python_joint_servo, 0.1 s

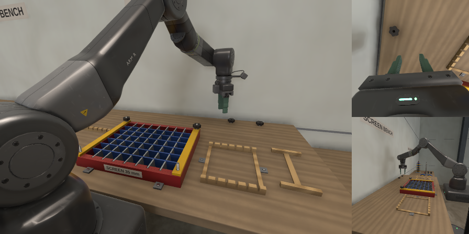R joints 15 62 46 -2 71 52, 710 -250 96, 2 -4 -100, -92 -40 0, 48. Torso joints 495. Base. Camera -61 -279 345, 88 30 -36, 31 -95 -2
arm.servo_j([0.262, 1.076, 0.798, -0.037, 1.241, 0.906])
arm.gripper.move(0.048)
torso.move(0.495)
base.move(0.000, 0.000, 0.000)

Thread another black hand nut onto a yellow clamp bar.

arm.servo_j([0.279, 1.155, 0.632, -0.026, 1.309, 0.482])
